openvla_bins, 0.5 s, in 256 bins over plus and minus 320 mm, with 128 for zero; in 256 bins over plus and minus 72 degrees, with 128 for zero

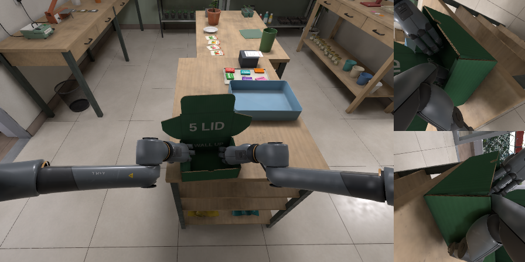R 140 101 754, -1 1 100, -99 11 -1, 23, tips 17 27 124, 25 67 125, 6 67 125, -14 67 121. L -86 102 716, -29 16 94, -96 1 -29, 96, tips 17 13 122, 29 -107 123, 6 -107 125, -18 -107 121. Base. Head 0 49. Camera 1437, 0 -66 -75

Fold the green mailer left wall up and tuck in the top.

128 128 128 128 128 128 56 128 128 128 128 128 128 128 128 128 128 128 128 125 128 126 151 118 129 237 128 128 128 128 130 128 128 128 128 128 128 128 128 128 128 128 128
